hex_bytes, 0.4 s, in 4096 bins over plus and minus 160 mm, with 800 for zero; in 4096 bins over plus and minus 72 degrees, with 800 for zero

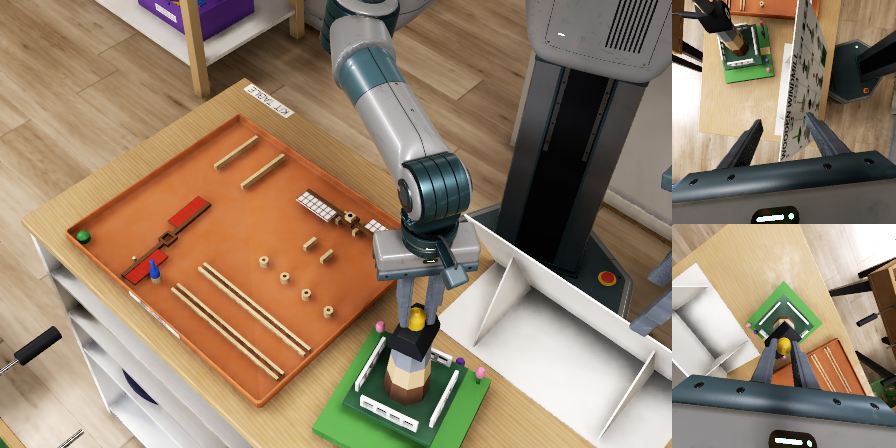R 119 960 643, 0 100 -1, -99 0 -13, 25. L 429 911 633, -19 98 11, 48 0 88, 80. Base. Camera 2042, 0 77 64, 100 -1 0

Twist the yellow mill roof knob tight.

8007FF8007F87FFBA8E4A8008008008008008005F3800800800
